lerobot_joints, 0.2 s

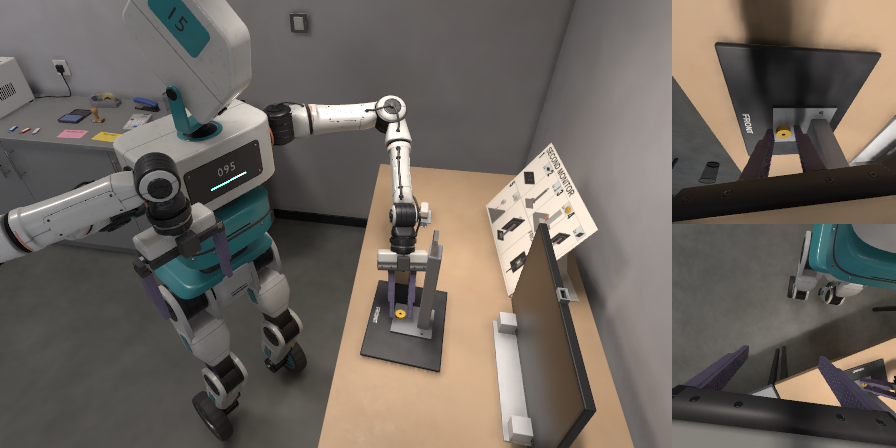R joints 130 55 -98 121 -57 100 -113, 330 -220 341, 0 0 -100, 0 100 0, 128. L joints 93 54 -124 100 90 -26 -7, 525 203 39, 35 -42 -84, 77 64 0, 37. Torso joints 389. Base. Camera 911 -429 965, -53 55 -65, 73 68 -2
{"right_j1.pos": 130.1, "right_j2.pos": 55.0, "right_j3.pos": -97.6, "right_j4.pos": 120.7, "right_j5.pos": -57.2, "right_j6.pos": 100.0, "right_j7.pos": -112.9, "right_grip.pos": 100, "left_j1.pos": 93.3, "left_j2.pos": 54.2, "left_j3.pos": -124.2, "left_j4.pos": 100.3, "left_j5.pos": 90.3, "left_j6.pos": -25.9, "left_j7.pos": -7.3, "left_grip.pos": 29, "t1.pos": 389.4, "forward.pos": 0.0, "left.pos": 0.0, "turn_left.pos": 0.0}

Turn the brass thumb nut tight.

{"right_j1.pos": 130.1, "right_j2.pos": 55.0, "right_j3.pos": -97.6, "right_j4.pos": 120.7, "right_j5.pos": -57.2, "right_j6.pos": 100.0, "right_j7.pos": -112.8, "right_grip.pos": 100, "left_j1.pos": 93.9, "left_j2.pos": 53.9, "left_j3.pos": -125.1, "left_j4.pos": 105.4, "left_j5.pos": 67.3, "left_j6.pos": -27.6, "left_j7.pos": 25.4, "left_grip.pos": 29, "t1.pos": 389.3, "forward.pos": 0.2, "left.pos": -0.1, "turn_left.pos": 0.0}
